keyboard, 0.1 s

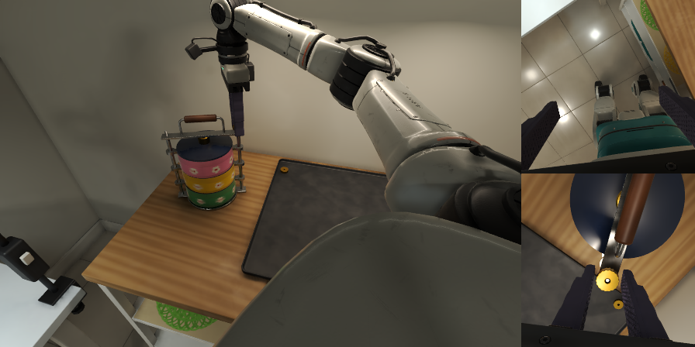R -60 323 590, 1 100 0, -24 0 97, 34. L -250 82 20, 0 100 0, 61 0 79, 128. Base. Head -53 39. Camera 551, 0 63 77, 100 0 0

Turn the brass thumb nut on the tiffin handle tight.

R> q11
